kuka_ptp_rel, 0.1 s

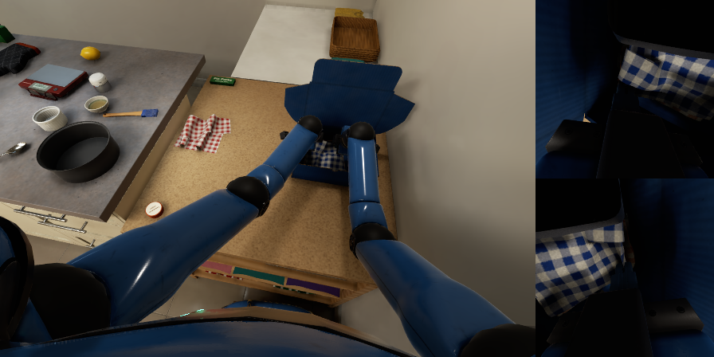R joints -1 32 70 2 -68 -85, 749 -193 53, 56 4 -83, 83 -7 56, 2. L joints -26 49 39 -9 -55 -67, 756 -81 54, 55 -12 -83, -83 7 -56, 2. Torso joints 629. Base. Head 7 56. Camera 101 8 742, 55 7 -83, 12 -99 0

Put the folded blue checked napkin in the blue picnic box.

R: GRIP(15.8)
L: PTP_REL {A1 0.00, A2 -0.03, A3 0.06, A4 0.00, A5 -0.03, A6 0.00}
L: GRIP(16.3)
